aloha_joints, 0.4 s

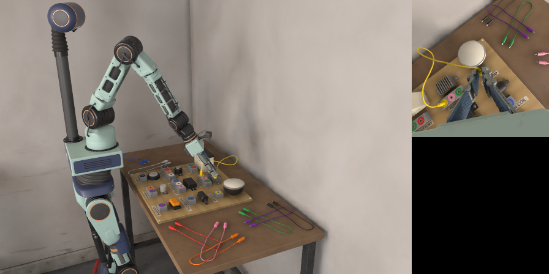R joints 60 30 26 129 33 -9 -51, 457 -282 131, 47 -22 -85, -40 -91 1, 11. Torso joints 450. Base. Camera -202 -1692 873, 38 86 -35, 91 -41 -1
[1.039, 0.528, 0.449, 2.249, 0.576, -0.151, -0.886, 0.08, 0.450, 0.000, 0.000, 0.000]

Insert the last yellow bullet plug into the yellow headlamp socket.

[1.298, 0.830, 0.705, 2.348, 0.313, -0.666, -0.770, 0.00, 0.451, 0.000, 0.000, 0.000]
